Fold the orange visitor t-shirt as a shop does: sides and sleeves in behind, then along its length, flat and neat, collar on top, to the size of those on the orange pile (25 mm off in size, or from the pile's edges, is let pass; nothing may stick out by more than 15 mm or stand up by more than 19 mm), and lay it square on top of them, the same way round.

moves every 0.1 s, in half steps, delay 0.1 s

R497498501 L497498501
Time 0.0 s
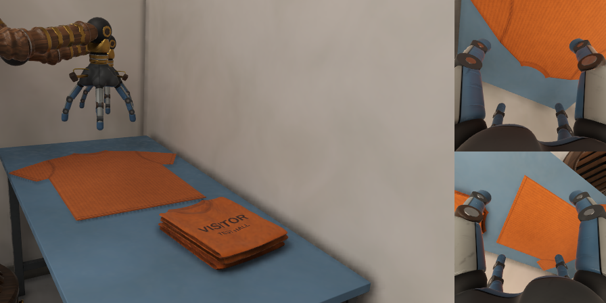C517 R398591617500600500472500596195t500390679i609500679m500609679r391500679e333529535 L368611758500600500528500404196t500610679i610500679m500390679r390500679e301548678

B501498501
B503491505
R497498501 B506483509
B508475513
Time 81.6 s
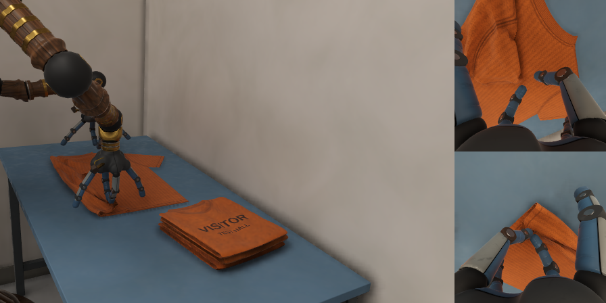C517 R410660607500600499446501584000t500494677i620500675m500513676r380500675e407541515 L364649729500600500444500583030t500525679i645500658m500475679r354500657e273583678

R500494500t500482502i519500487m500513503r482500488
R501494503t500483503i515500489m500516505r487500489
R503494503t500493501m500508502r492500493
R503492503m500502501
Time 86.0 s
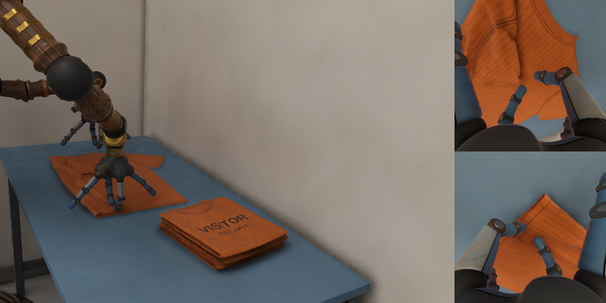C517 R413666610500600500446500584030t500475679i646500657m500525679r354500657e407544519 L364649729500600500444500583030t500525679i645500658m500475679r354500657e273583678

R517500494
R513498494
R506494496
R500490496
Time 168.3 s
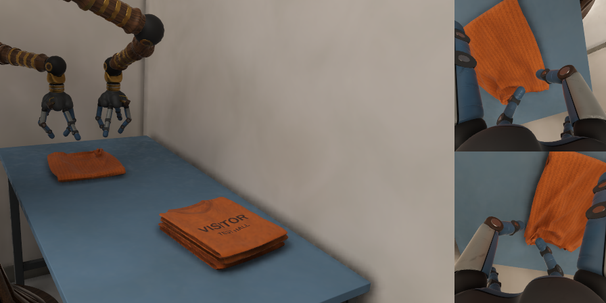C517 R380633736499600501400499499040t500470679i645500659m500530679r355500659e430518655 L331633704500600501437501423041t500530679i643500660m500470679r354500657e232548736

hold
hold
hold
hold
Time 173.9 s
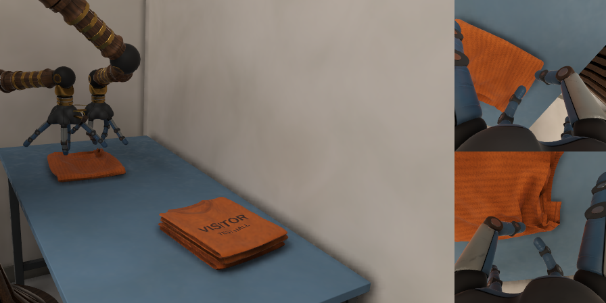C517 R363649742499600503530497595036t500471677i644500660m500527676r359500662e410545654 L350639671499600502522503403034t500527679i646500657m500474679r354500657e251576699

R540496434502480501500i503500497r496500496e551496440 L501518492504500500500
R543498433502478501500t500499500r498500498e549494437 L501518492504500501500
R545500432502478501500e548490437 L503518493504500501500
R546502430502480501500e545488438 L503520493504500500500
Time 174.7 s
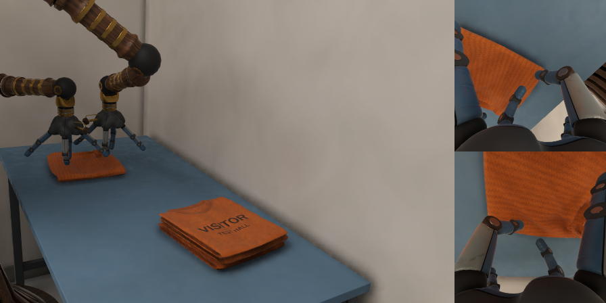C517 R383650712498600509498491600045t500468679i643500660m500532679r354500658e433541624 L352648668498600508522508403034t500527679i646500657m500474679r354500657e255577696

R537508441502482501500 L500516494503500499500
R533510446500484500500 L502516494503500499500e511498500
R531510452500486500500 L500514494504500500500
R525508456502488501500 L499510497
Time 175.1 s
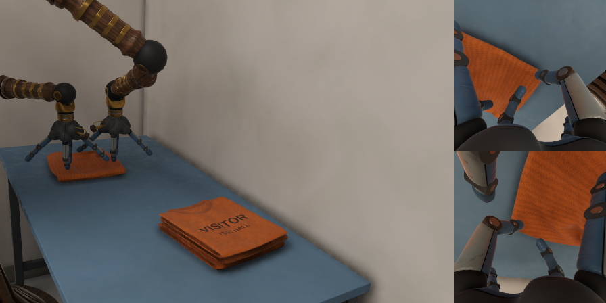C517 R391652699496599511484489598045t500468679i643500660m500532679r354500658e439537611 L353652666498599511522511403034t500527679i646500657m500474679r354500657e256578694

R521508463502490501500 L500508496
R512504479500494500500 L499504497
hold
hold
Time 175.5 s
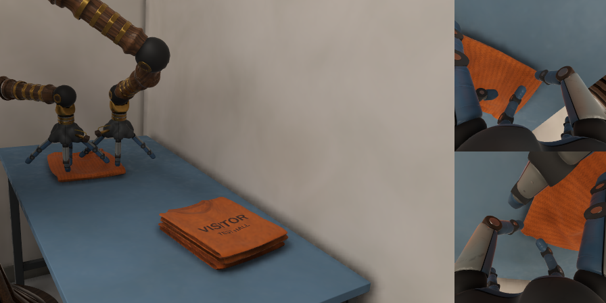C517 R395653693495599511478488597045t500468679i643500660m500532679r354500658e442534604 L353653666498599512522512403034t500527679i646500657m500474679r354500657e257578694

hold
hold
hold
hold
R496498500
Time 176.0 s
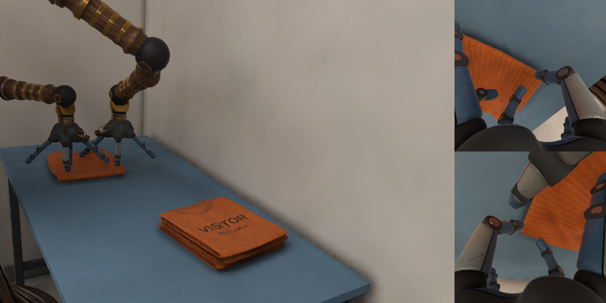C517 R395653693495599511479488597045t500468679i643500660m500532679r354500658e442534604 L353653666498599512522512403034t500527679i646500657m500474679r354500657e257578694

hold
hold
hold
R498504499e500498511 L496504499
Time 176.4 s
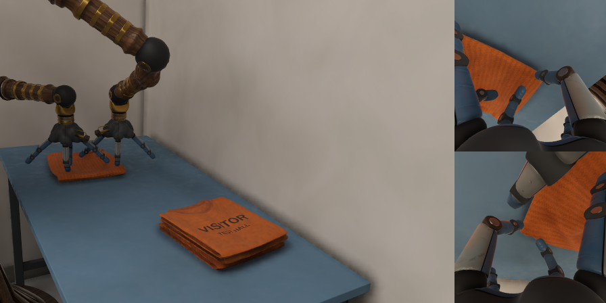C517 R395653693495599511479488597045t500468679i643500660m500532679r354500658e442535604 L353653666498599512522512403034t500527679i646500657m500474679r354500657e257578694

R498510499 L496510499
R498514499498498499500 L497514501
R496516499 L497516501
R496518499 L496518500497502501500
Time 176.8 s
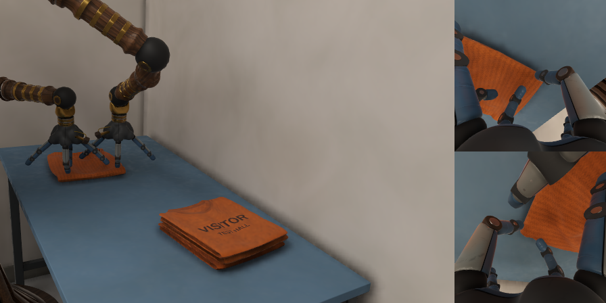C517 R395656693495599510478489597045t500468679i643500660m500532679r354500658e441535606 L353656666498599512523512403034t500527679i646500657m500474679r354500657e257578693

R498520499 L496520500
R498520499498500499500 L497520501498500499500
R496518499 L496520499
R498518499499500497500 L496518500498500499500
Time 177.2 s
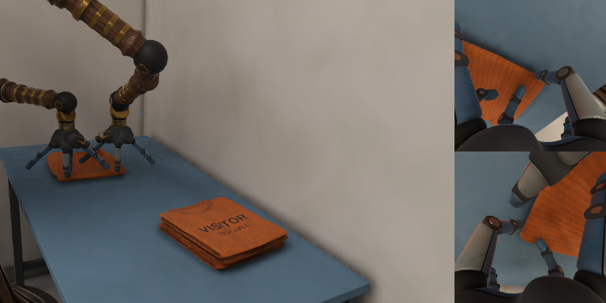C517 R395660693495599509478490597045t500468679i643500660m500532679r354500658e440537607 L353660666497599510522511403034t500527679i646500657m500474679r354500657e257578692

R498516499499500497500 L497516501
R496514499498500499500 L497514501
R498512499 L497512501498500499500e502498505
L498506499
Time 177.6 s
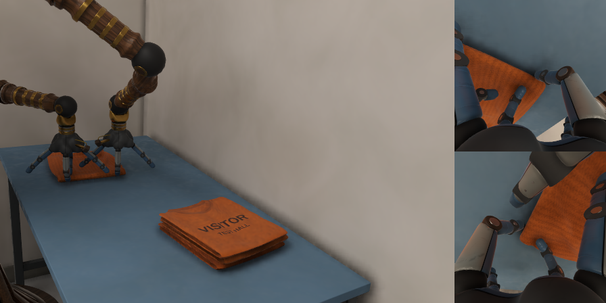C517 R395664693495600508478491597045t500468679i643500660m500532679r354500658e438539609 L353664667497600509522510403034t500527679i646500657m500474679r354500657e257579691

hold
hold
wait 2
L496500500
hold
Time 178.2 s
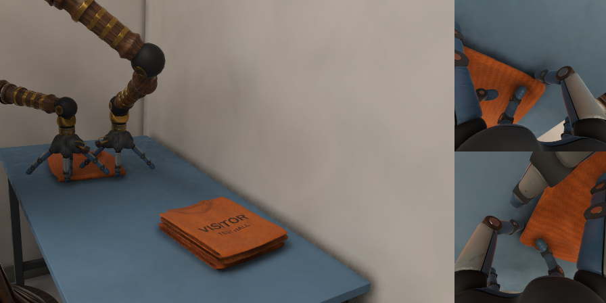C517 R395665693495600508478491597045t500468679i643500660m500532679r354500658e438540609 L353665667498600509522509403034t500527679i646500657m500473679r354500657e257579692

hold
Lm499499500
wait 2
R496500499 L497500501
R496502499 L497502501m500499501
R498504499m500501501
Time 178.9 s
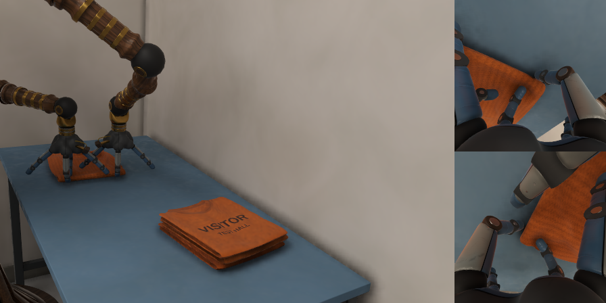C517 R395665693495600508478491597045t500468679i643500660m500532679r354500658e438540609 L353665667498600509522509403034t500527679i646500657m500473678r354500657e257579692

R498506499 L496502499
R497506501
R497504501 L498502499
R496506499 L498504499
